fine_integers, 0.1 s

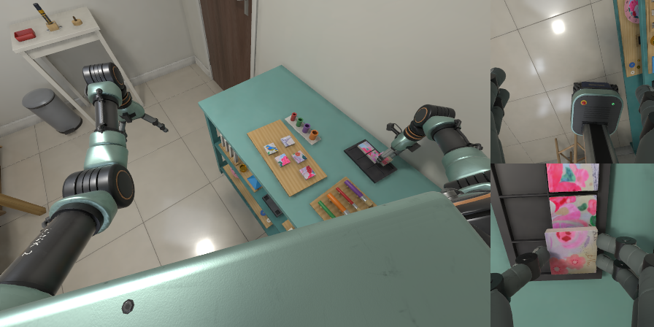R 372 -688 53, 0 0 -100, 25 -97 0, 46, tips 0 -31 146, 12 31 147, -12 31 147. L 651 234 165, 0 0 -100, 0 -100 0, 126, tips 0 75 145, 12 -74 147, -12 -74 147. Base. Camera 115 -21 727, 48 -12 -87, -25 -97 0
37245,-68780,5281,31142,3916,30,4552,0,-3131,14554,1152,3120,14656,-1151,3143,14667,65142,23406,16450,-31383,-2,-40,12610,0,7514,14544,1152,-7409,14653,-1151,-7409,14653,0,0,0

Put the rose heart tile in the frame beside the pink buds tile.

37418,-68623,5323,31144,3918,26,3058,0,-2248,14388,1152,2348,14579,-1151,2454,14556,65249,23522,16318,-31388,-5,-4,12610,0,7516,14544,1152,-7410,14652,-1152,-7410,14652,-2697,-1035,-48
